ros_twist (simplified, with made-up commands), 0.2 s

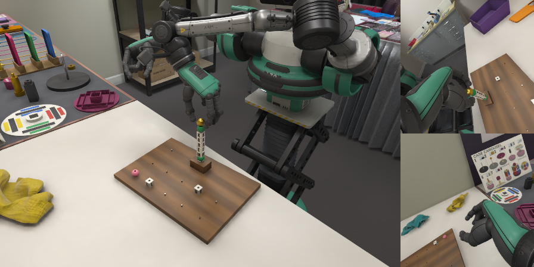R 493 -227 216, 54 61 -57, 75 -66 1, 18, tips 15 24 124, 15 70 125, 7 43 75, -10 40 66, -21 39 60. L 491 28 170, 1 0 -100, 21 -98 0, 28, tips 15 -25 125, 24 -68 125, 6 -68 125, -10 -40 66, -22 -39 59. Camera 932 464 557, -58 -58 -57, -70 71 0

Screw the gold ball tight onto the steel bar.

right_twist: {linear: {x: 0.000, y: 0.000, z: 0.000}, angular: {x: 0.00, y: 0.00, z: 0.00}}
right_gripper: {position: 0.018}
right_thumb: {thumb_x: 0.000, thumb_y: 0.000, thumb_z: 0.000}
right_index: {index_x: 0.000, index_y: 0.000, index_z: 0.000}
right_middle: {middle_x: 0.000, middle_y: 0.000, middle_z: 0.000}
right_ring: {ring_x: 0.000, ring_y: 0.000, ring_z: 0.000}
right_little: {little_x: 0.000, little_y: 0.000, little_z: 0.000}
left_twist: {linear: {x: 0.000, y: 0.000, z: 0.000}, angular: {x: 0.00, y: 0.00, z: 0.03}}
left_gripper: {position: 0.027}
left_thumb: {thumb_x: 0.000, thumb_y: -0.007, thumb_z: 0.000}
left_index: {index_x: 0.000, index_y: 0.009, index_z: 0.000}
left_middle: {middle_x: 0.000, middle_y: 0.008, middle_z: 0.000}
left_ring: {ring_x: 0.000, ring_y: 0.000, ring_z: 0.000}
left_little: {little_x: 0.000, little_y: 0.000, little_z: 0.000}
